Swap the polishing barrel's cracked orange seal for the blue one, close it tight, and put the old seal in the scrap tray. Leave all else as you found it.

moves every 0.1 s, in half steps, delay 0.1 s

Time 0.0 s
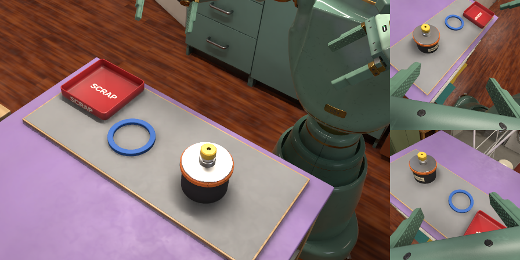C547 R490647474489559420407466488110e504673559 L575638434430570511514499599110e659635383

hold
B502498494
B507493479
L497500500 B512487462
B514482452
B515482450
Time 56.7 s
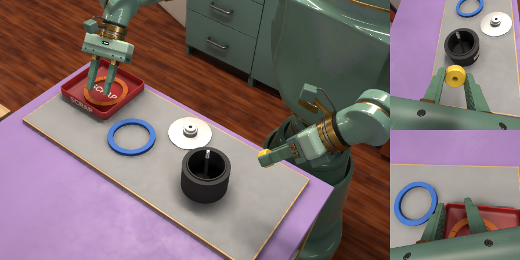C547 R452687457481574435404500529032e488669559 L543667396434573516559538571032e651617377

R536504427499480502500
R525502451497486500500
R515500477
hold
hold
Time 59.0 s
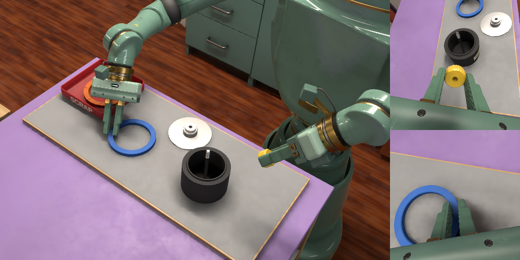C547 R460702440490573433401500515012e490680543 L543667396434573516559538571032e651617377

R501448498
R514426488500496500500
R528412476500490500500
R541412466500486500500
R552418459500482500500
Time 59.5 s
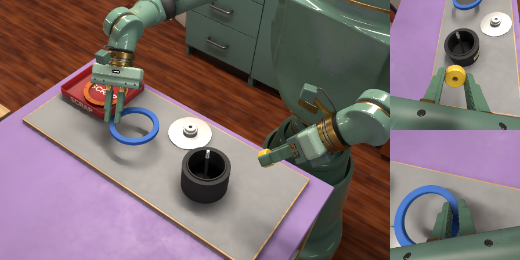C547 R463688437492573433401500511012e485674540 L543667396434573516559538571032e651617377

R558424451500480500500
R564434446498480499500
R573454440498480499500e500486427
R580472435500478500500
R582484432500480500500
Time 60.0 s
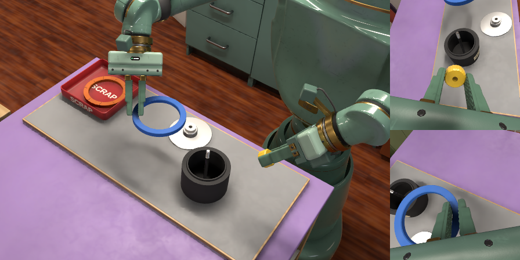C547 R480669423505574432400500493012e482666523 L543667396434573516559538571032e651617377

R582494432498480499500
R581502434498480499500
R573512440498482499500
R550534460498488499500e525524464
R526556482e522540491
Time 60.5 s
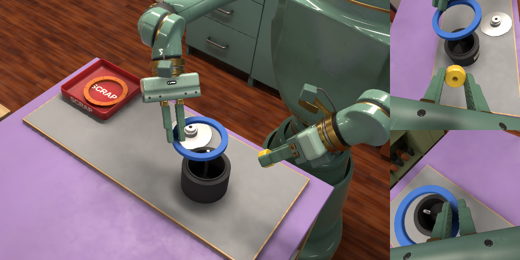C547 R502669405518574435404500474012e487665503 L543667396434573516559538571032e651617377

R508558496e515538507
R502546501499500502500e510528510
R502526501
hold
R499500502
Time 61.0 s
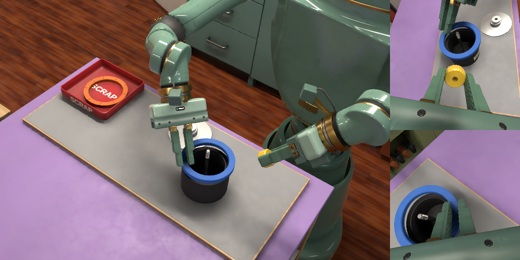C547 R505681402519573435404500472012e491673503 L543667396434573516559538571032e651617377

hold
hold
R502498501
R500502503
R499508504
R499512504
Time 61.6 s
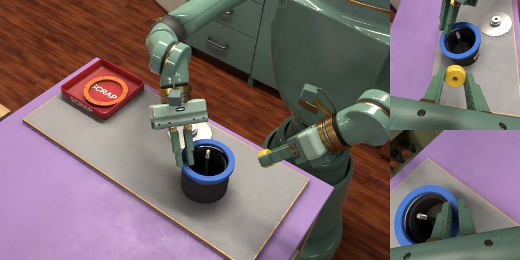C547 R505682402519573435404500472012e491673504 L543667396434573516559538571032e651617377

R498514503
R499510502
hold
R502500501
hold
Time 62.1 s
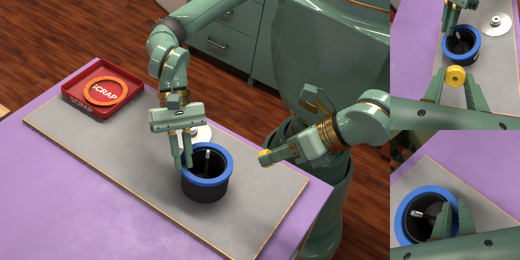C547 R505685403519573435404500472012e491675505 L543667396434573516559538571032e651617377

hold
R502498501500500500515
R500498500500500500506
hold
R502500501
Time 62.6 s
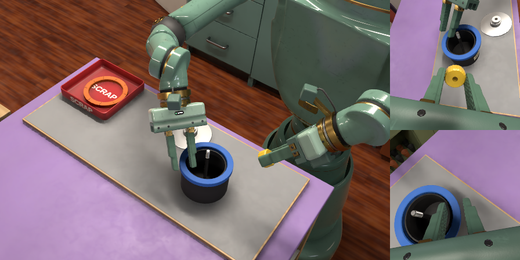C547 R505685403519573435404500472026e491675505 L543667396434573516559538571032e651617377

hold
hold
R499486502
R500462500
R501440511500500500538
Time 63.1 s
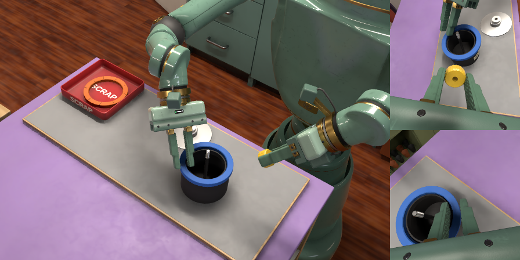C547 R505683403519573435404500472018e491674505 L543667396434573516559538571032e651617377

R502426527
R504438554501498498500
R506472585503498500500
R508498604e484514583
R510508608503498500500e490518593
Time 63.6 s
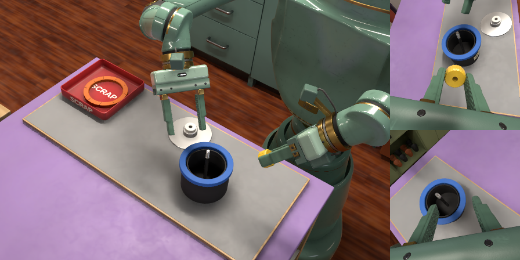C547 R506670418519574435404500471056e485667511 L543667396434573517559538571032e651617377

R510512608e493512598
R509518607503498500500e498508604
R508538589e509514597
R506570558504498498500e520528579
R505582529
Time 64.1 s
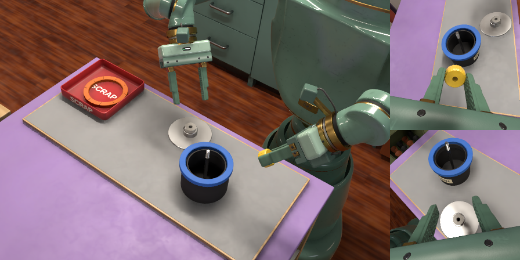C547 R507677444519575436404499471056e484671538 L543667396434573516559538571032e651617377

R503570512
R502544504
R502518501
hold
hold
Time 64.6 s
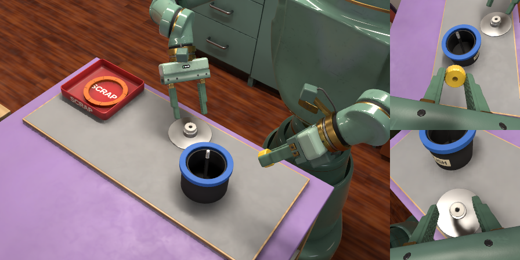C547 R508690446520575438405500470056e489677547 L543667396434573516559538571032e651617377

R501516498500500500490
R504534495
R505542494
R505544494
R502536497
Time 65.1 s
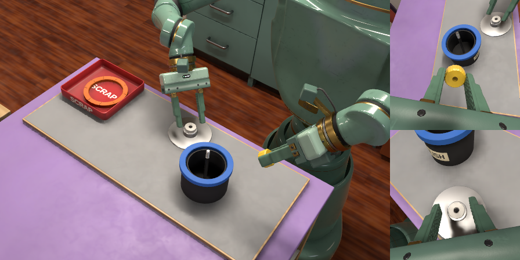C547 R508698445520576438405501470046e491680547 L543667396434573516559538571032e651617377

R500524500499500502500
R502512501
hold
hold
R500498500500500500460
R500498500500500500460
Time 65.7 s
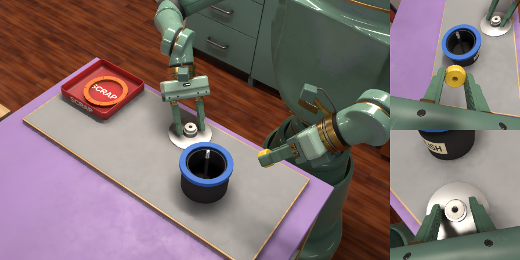C547 R509703445520575437405500470046e492682548 L543667396434573516559538571032e651617377

R500498500500500500465
hold
hold
hold
R502484501
R502468501
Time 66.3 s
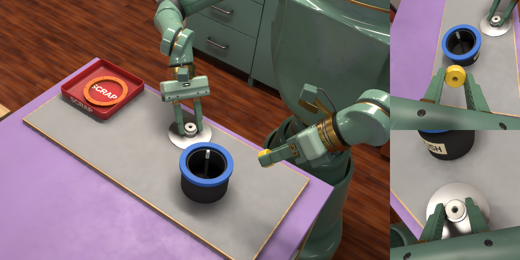C547 R508702444520575437405500470035e492682548 L543667396434573516559538571032e651617377

R500450500
R498434499
R500424500e478476476
R500418500e479474471
R502418494
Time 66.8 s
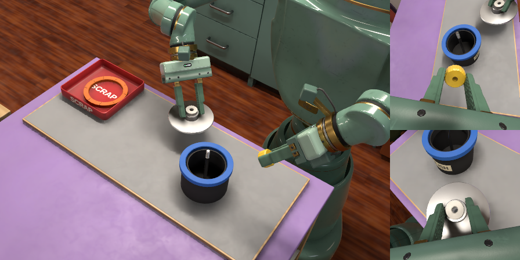C547 R508686445520575437405500470035e488677544 L543667396434573516559538571032e651617377

R504422485
R508434466
R511450446
R514472433500502500500
R517490428
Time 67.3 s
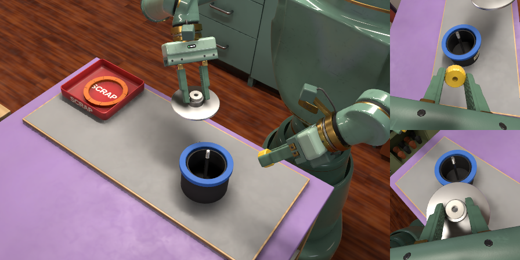C547 R510668435520576438405500470035e482668529 L543667396434573516559538571032e651617377

R517498425
R517500425497502500500
R516502429
R515504438499502502500
R512506451
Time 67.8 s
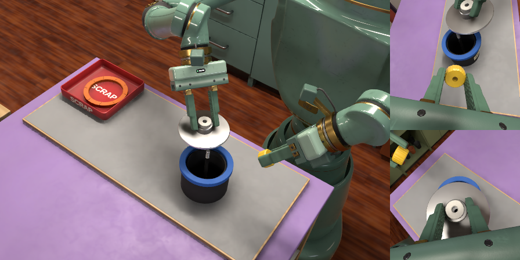C547 R515668415519576438404501471035e485666509 L543667396434573516559538571032e651617377

R510510464
R507512475
R505510481e513512483
R504504488e510510490
hold
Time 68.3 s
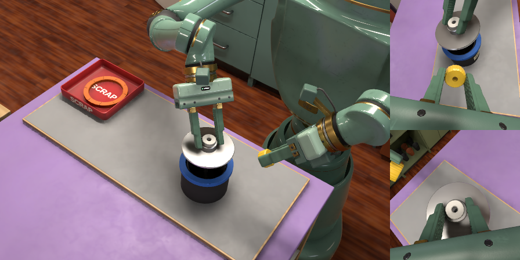C547 R517671406519576438404500471035e489667500 L543667396434573516559538571032e651617377

hold
hold
hold
hold
R500504503
R500512503
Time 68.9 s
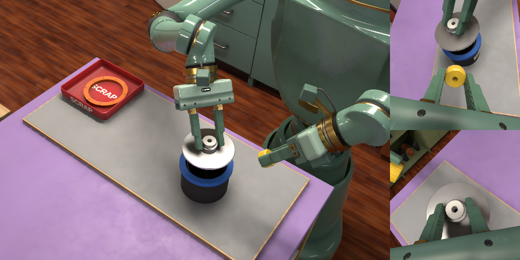C547 R517671406519576437404500471035e490667500 L543667396434573516559538571032e651617377

R500516500
R500516500
R502516501
R500516500
R502514501
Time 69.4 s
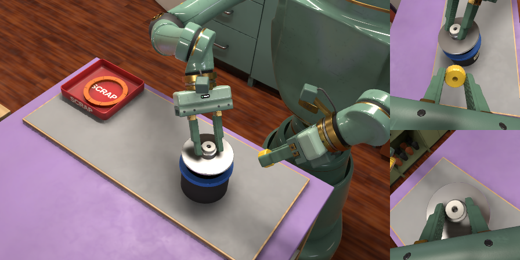C547 R517676406519576437404500471035e490670501 L543667396434573516559538571032e651617377

R502516501
R502516501
R499516502
R500516503
R502516501
